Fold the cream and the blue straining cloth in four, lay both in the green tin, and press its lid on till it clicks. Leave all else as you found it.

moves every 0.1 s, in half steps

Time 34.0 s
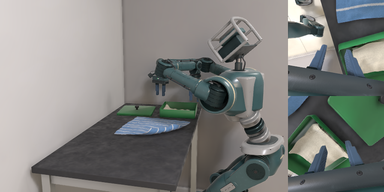C511 R525596732500600500425500567042e603545731 L577596686500600500425500566042e527540632

B495493579
B495493577
B496493573
B496493567
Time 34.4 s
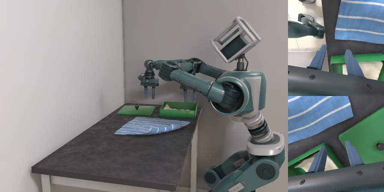C511 R508596708500600500413500549042e583545724 L568596674500600500412500548042e532540610

B496494559
B497496549
B498497536
L500500500 B499498522
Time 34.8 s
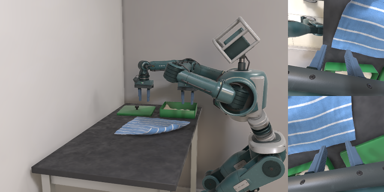C511 R500596692500600500407500537042e572545717 L564596667500600500407500537042e537540597

hold
hold
hold
hold
hold
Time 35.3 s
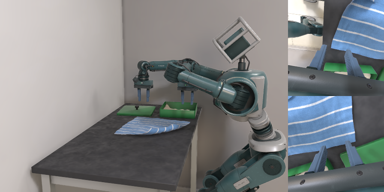C511 R500596691500600500407500536042e571545716 L564596666500600500407500536042e538540596

R497500516 L497500516
R492500533 L492500533
R487500555 L487500555
R484500562 L484500564
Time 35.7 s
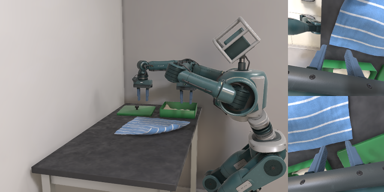C511 R498596697500600500407500536042e571546717 L563596673500600500407500536042e539541601

R490500545 L488500545
R496502518 L494500517
hold
hold
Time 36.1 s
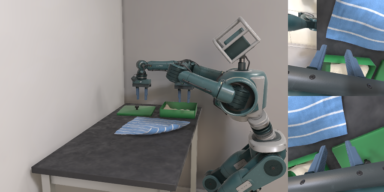C511 R497596703500600500407500536042e571547717 L561596678500600500407500536042e541542606

R500514500 L500514500501500498500
R500530500 L500530500
R497558501 L500558500
R497578501 L501580498e492530504
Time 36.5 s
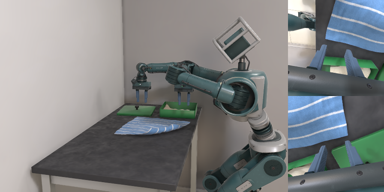C511 R497602703500600500407500536042e570549718 L561602678500600500407500536042e540545606

R496594501 L503594499
R496594501 L500594500
R497584501 L502584501500502500500
R497568501 L500568500
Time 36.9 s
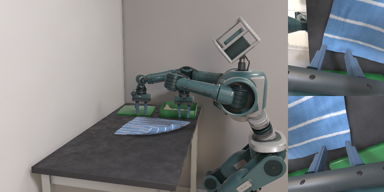C511 R496621704500600500407500536042e569559719 L561621678501600500407501536042e538554607

R498544499 L500544500
R501528498 L501530498
R500514500
hold
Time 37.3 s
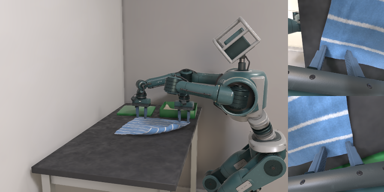C511 R496627703500600500407500536042e569562719 L561627678500600500407500537042e538557608

L498506499
hold
R502508501
R507506498 L493506502
R515506495 L485506505
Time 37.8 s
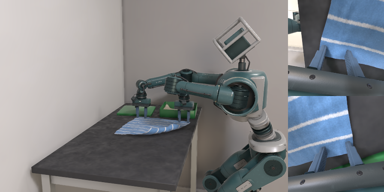C511 R496627703500600500407500536042e569562720 L561627678500600500407500537042e538558608

R522506491 L476506508
R526506492500502500490 L473506510500500500490e501498503
R519508494500500500490 L479508505500500500490
R509510499500500500490 L490510503499500502490
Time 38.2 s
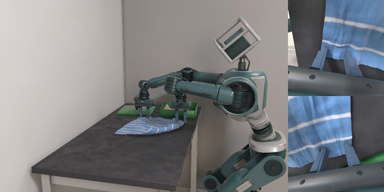C511 R501627701500600500407500537032e571560724 L557627680500600501407500537033e538557608

R502510501500500500490 L496510501498500499490
R499510502498500499490 L498510499498500499490
R499510502500500500490 L498510499500500500490
R499510502500500500490 L500510500500500500490
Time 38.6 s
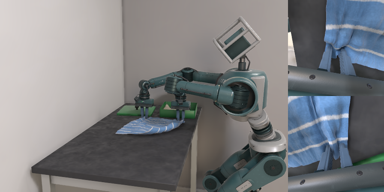C511 R501627701500600500407500536013e571560724 L556627680500600500407500537015e538557608

R499510502500500500493 L498510499500500500493
R499510502500500500494 L498510499500500500493
hold
R499508504 L499508497498500499500
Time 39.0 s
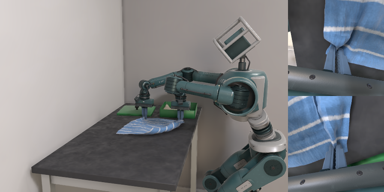C511 R501627701499600500407499536002e571560724 L556627680500600501407500537006e538557608

R499494504 L499494497
R499482502 L500482500
R500480500 L500480500500500500495
R500488500
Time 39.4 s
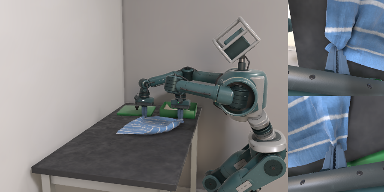C511 R501625701500600500407500536002e572559724 L556624680500600500407500537002e538556608

L500498500
hold
hold
hold
R504490495 L504490495
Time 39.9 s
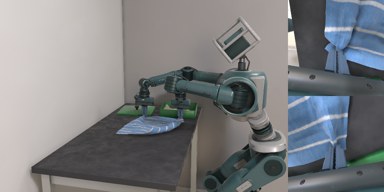C511 R501625702500600500407500536002e572559724 L556624680500600500407500536002e538556608

R508478490 L508478488
R514456479 L514456479
R519440471 L518440472
R522428463e509454499 L521428465
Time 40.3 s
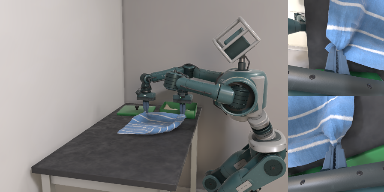C511 R504615697499600500407499536002e573554725 L559614675500600500407500537002e537552604

R524422462e510448495 L523422459
R529420461500504500500 L522420457500504500500e502452465
R534424465499510497500 L517424457498510499500e503456463
R539430473499518497500 L509430457498518499500e499466460
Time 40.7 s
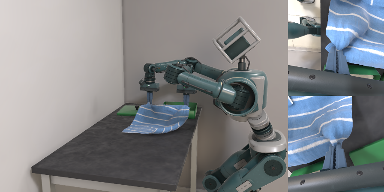C511 R510599689500600500409500541002e576544725 L563598667500600500409500541002e537542597

R545438480500526500500 L500438453498526499500e497476454
R550442486500534500500 L492442451500534500500
R551444488500538500500 L490444450500538500500
R551444488498538499500 L488444449500538500500
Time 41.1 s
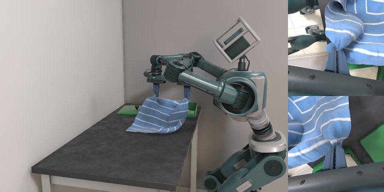C511 R520586686499600500421499562002e582535728 L562586656500600501421500562002e537538587

R553444487499538497500 L486444449498538499500
R553444489499540497500 L486444449498540499500
R551444488501540498500 L488446449500540500500
R551444488500540500500 L488444449500538500500e507482451
